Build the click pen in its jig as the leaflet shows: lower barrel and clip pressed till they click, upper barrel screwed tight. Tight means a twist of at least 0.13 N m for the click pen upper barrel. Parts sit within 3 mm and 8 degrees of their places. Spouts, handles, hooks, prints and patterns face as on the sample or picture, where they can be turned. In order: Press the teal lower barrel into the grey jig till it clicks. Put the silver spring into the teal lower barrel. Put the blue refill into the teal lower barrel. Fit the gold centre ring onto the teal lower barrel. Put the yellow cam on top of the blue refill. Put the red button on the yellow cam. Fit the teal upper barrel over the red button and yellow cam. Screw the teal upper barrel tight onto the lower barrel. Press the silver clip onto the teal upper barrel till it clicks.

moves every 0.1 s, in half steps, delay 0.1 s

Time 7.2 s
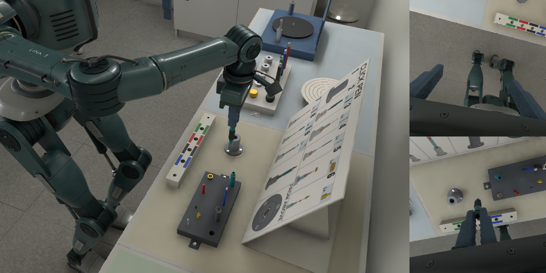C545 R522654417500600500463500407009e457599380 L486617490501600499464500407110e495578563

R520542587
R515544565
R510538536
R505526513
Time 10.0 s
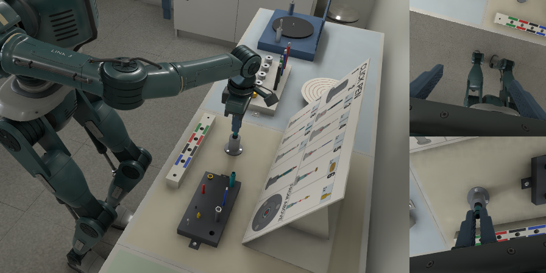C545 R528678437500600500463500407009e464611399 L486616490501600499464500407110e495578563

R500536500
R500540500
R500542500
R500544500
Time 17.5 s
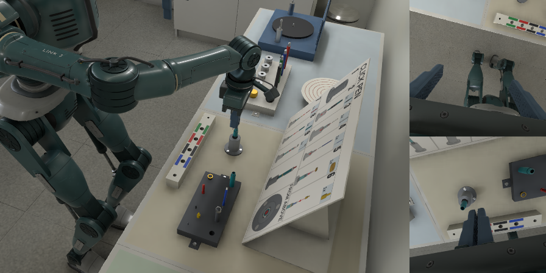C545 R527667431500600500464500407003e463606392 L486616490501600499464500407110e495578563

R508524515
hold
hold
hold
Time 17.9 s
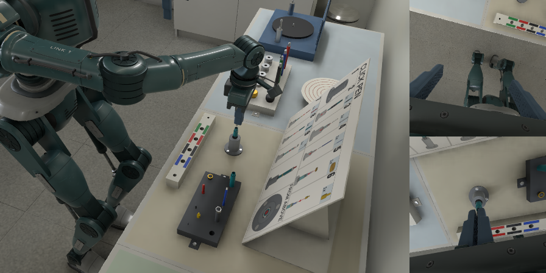C545 R529671437500600500464500407003e465608399 L486616490501600499464500407110e495578563

R498504499
R499508497
R499514497
R500516500
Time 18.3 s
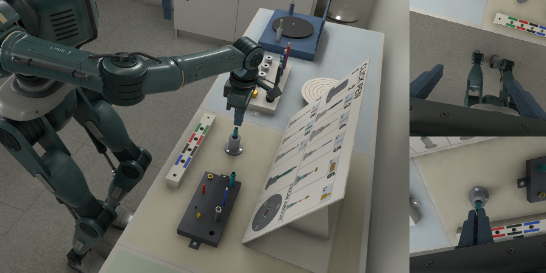C545 R529672436500600500464500407003e465608399 L486616490501600499464500407110e495578563

R499520502
R500518500
R500512500
hold
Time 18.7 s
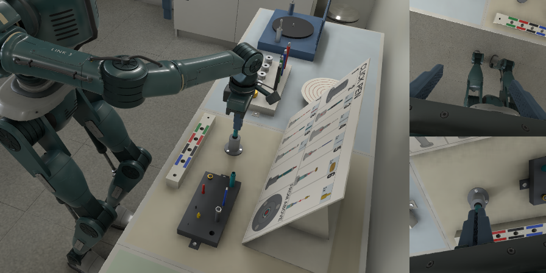C545 R529676436500600500464500407003e465610399 L486616490501600499464500407110e495578563

hold
hold
R500500500500500500515
hold
hold
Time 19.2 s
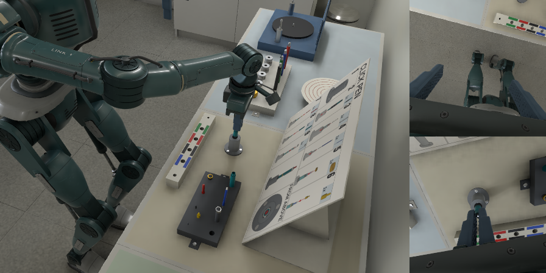C545 R529676436500600500464500407010e465610399 L486616490501600499464500407110e495578563

hold
R500494496
R497482488
R494472466
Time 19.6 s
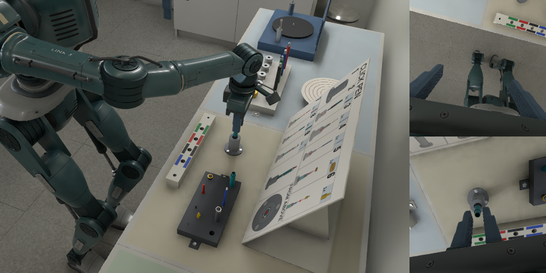C545 R529675436500600500464500407018e464610399 L486616490501600499464500407110e495578563

R491468440499500502500
R487470416
R484474404500500504500
R483478397498500504500
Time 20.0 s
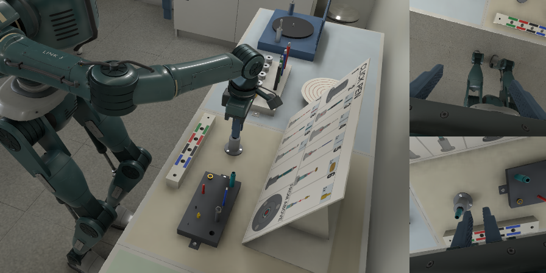C545 R526669422499600499464499407018e462607390 L486616490501600499464500407110e495578563

R481482396497500505500
R481488396
R481494396498500504500
R482500398498500504500
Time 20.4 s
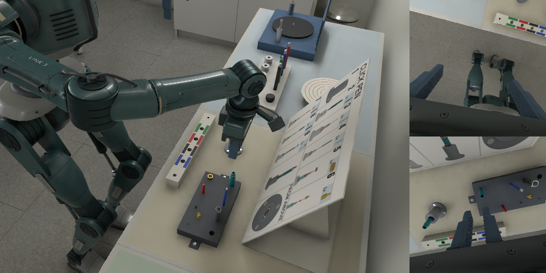C545 R522666401496600499464498407018e455604377 L486616490501600499464500407110e495578563

R485508406497500505500
R487518430
R490526460
R495522482499500502500
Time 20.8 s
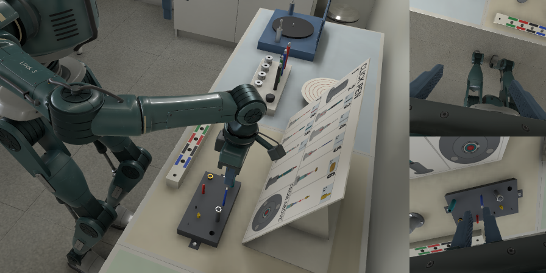C545 R519668383494600498464496407018e450605370 L486616490501600499464500407110e495578563

hold
hold
hold
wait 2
R502508501
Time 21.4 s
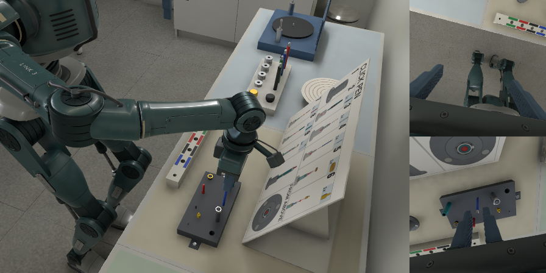C545 R519670382493600498464495407018e450606369 L486616490501600499464500407110e495578563

R502518501
R500528500
R498530499
R498526499
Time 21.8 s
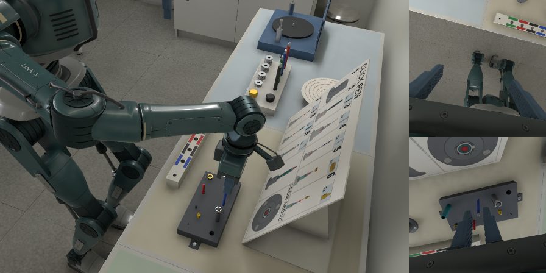C545 R519673382493600497464495407018e450608370 L486616490501600499464500407110e495578563

R500516500
R500508500
hold
hold
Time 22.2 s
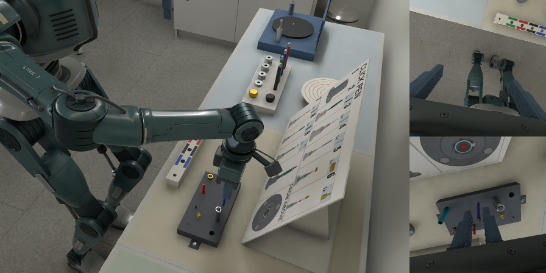C545 R519677382493600498464495407018e450610370 L486616490501600499464500407110e495578563

R500500500500500500482
hold
hold
hold
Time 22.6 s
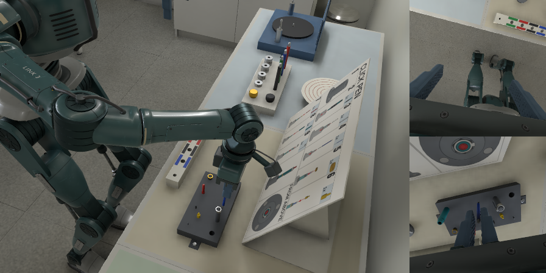C545 R519677382493600497464495407007e450610370 L486616490501600499464500407110e495578563

hold
hold
R500496500
R502484501
R504466502
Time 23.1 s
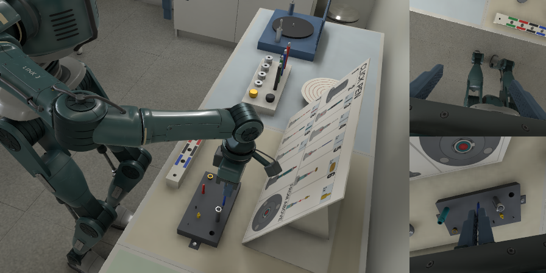C545 R519677382493600497464495407004e450610370 L486616490501600499464500407110e495578563

R505444509
R507426523
R510426549
R514434573501500498500
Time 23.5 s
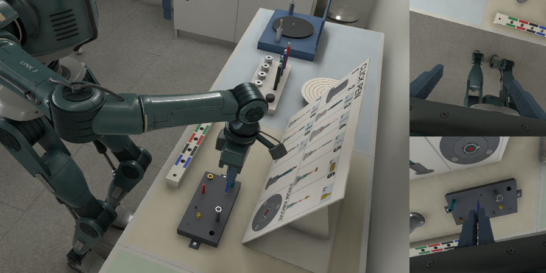C545 R520666384493600498464495407004e451604370 L486616490501600499464500407110e495578563

R517448590
R518458597502500496500
R518468602502500496500
R517474603502500496500
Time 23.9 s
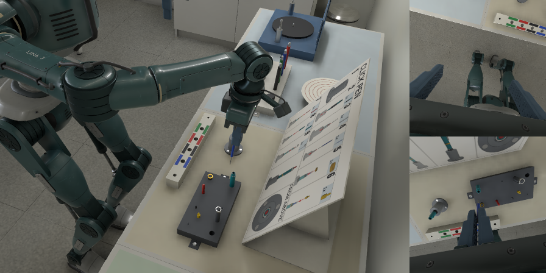C545 R524654404495600498464497407004e456599377 L486616490501600499464500407110e495578563

R517482603502500496500
R517490603502500496500
R515500598503500495500
R512508586
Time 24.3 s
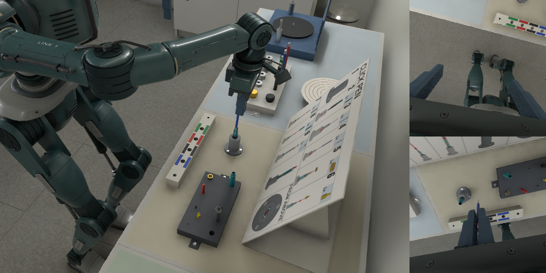C545 R527651426498600499464498407004e462597390 L486616490501600499464500407110e495578563

R507518554502500496500
R505524527
R502518505
hold
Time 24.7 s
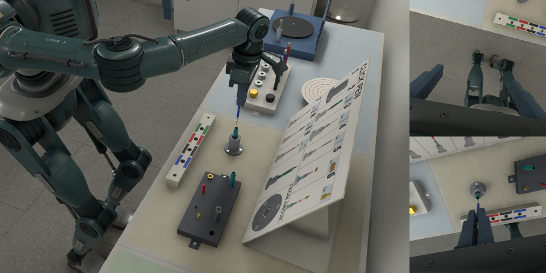C545 R529654436500600500464500407004e465599398 L486616490501600499464500407110e495578563

R500500500
hold
R500502500
R500510500
R501518503
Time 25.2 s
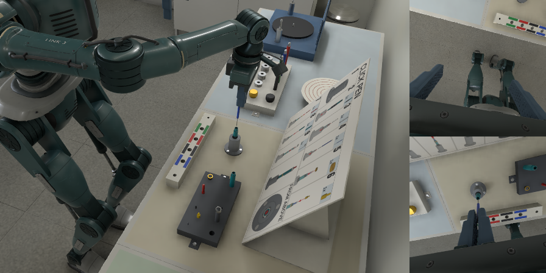C545 R529655436500600500464500407004e465599398 L486616490501600499464500407110e495578563

R501526503
R502530501
R500528500
R500520500
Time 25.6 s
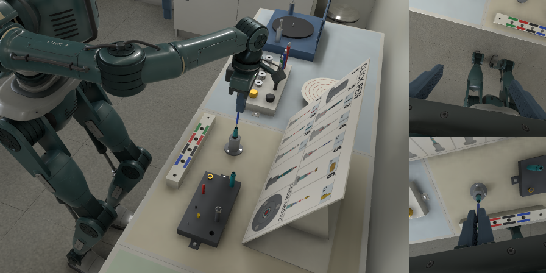C545 R529660436500600500464500407004e465602398 L486616490501600499464500407110e495578563

R500512500
hold
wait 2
R498504499
R498508499
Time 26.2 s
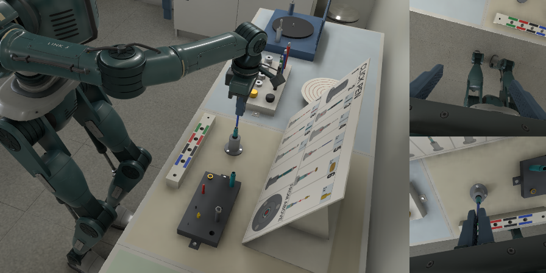C545 R529663436500600500464500407004e465604398 L486616490501600499464500407110e495578563

R498512499
R500510500
R500508500
R500506500
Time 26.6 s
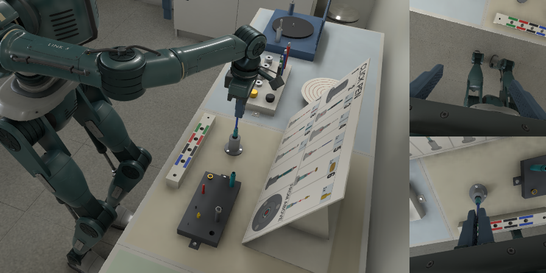C545 R529664436500600500464500407004e465605398 L486616490501600499464500407110e495578563

hold
hold
hold
R500502500
R500506500
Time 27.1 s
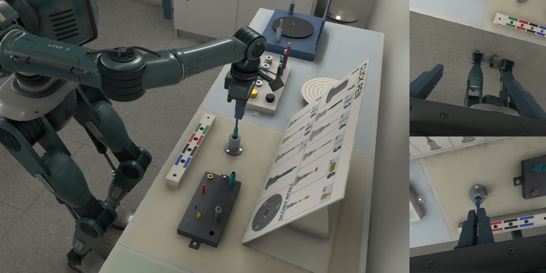C545 R529665436500600500464500407004e465605398 L486616490501600499464500407110e495578563

R500508500
R500508500
R500506500
R500506500
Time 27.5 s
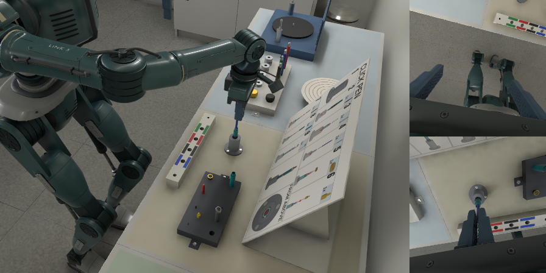C545 R529667436500600500464500407004e465606398 L486616490501600499464500407110e495578563

hold
hold
hold
R500508500
R500518500
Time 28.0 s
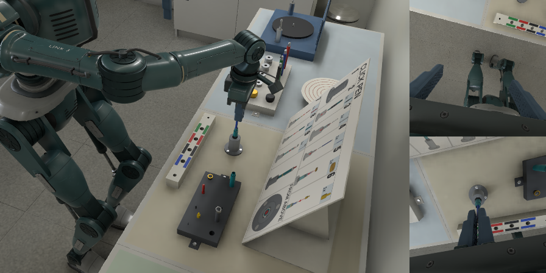C545 R529668436500600500464500407004e465606398 L486616490501600499464500407110e495578563

R500526500
R500528500
R500528500
R500524500
